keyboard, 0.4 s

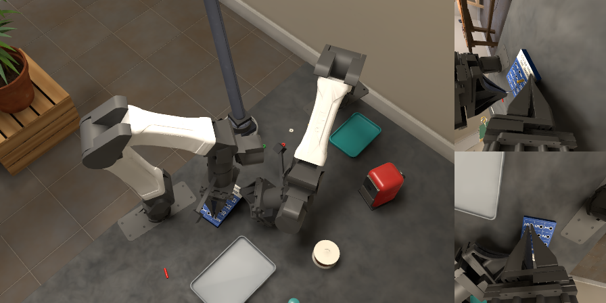R -49 1119 495, -4 99 -14, -96 0 27, 5. L 22 1144 570, -78 62 13, 61 79 -8, 0. Camera 1164, -1 86 51, 100 2 0

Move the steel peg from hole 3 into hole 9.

R> f5 x5
